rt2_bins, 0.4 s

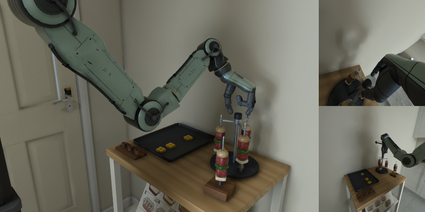R 717 -130 245, 1 0 -100, 55 -84 1, 27, tips 19 24 149, 20 88 150, 8 53 88, -13 48 79. Base. Camera -153 -614 584, 65 69 -32, 73 -69 -1

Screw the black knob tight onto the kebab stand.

0 75 109 150 128 128 127 196 128 128 128 128 128 128 128 128 128 128 128 128 128 128 128
